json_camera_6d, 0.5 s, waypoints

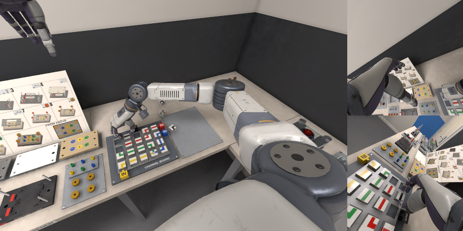R -217 83 645, 0 70 72, -91 30 -29, 31, tips 16 24 124, 24 70 126, 6 70 126, -10 40 63, -21 39 56. L -325 -186 373, 0 70 71, 61 57 -56, 96, tips 15 12 123, 21 -106 124, 4 -106 125, -13 -107 122, -28 -104 102. Base. Camera 1430, 0 -70 -71
{"right": {"position": [-0.217, 0.083, 0.645], "rotation": [0.415, 0.654, -0.632, -0.910, 0.296, -0.291], "gripper": 0.031, "thumb": [0.016, 0.024, 0.124], "index": [0.024, 0.070, 0.126], "middle": [0.006, 0.070, 0.126], "ring": [-0.010, 0.040, 0.063], "little": [-0.021, 0.039, 0.056]}, "left": {"position": [-0.325, -0.186, 0.373], "rotation": [0.794, -0.435, 0.425, 0.608, 0.567, -0.556], "gripper": 0.096, "thumb": [0.015, 0.012, 0.123], "index": [0.021, -0.106, 0.124], "middle": [0.004, -0.106, 0.125], "ring": [-0.013, -0.107, 0.122], "little": [-0.028, -0.104, 0.102]}, "base": [0.000, 0.000, 0.000]}

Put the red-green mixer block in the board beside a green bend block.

{"right": {"position": [-0.152, 0.011, 0.680], "rotation": [0.058, 0.685, -0.726, -0.997, 0.081, -0.004], "gripper": 0.038, "thumb": [0.016, 0.020, 0.124], "index": [0.024, 0.073, 0.126], "middle": [0.006, 0.073, 0.126], "ring": [-0.010, 0.040, 0.066], "little": [-0.021, 0.038, 0.059]}, "left": {"position": [-0.325, -0.186, 0.372], "rotation": [0.794, -0.434, 0.425, 0.608, 0.567, -0.556], "gripper": 0.096, "thumb": [0.015, 0.012, 0.123], "index": [0.021, -0.106, 0.124], "middle": [0.004, -0.106, 0.125], "ring": [-0.013, -0.107, 0.122], "little": [-0.028, -0.104, 0.102]}, "base": [0.000, 0.000, 0.000]}
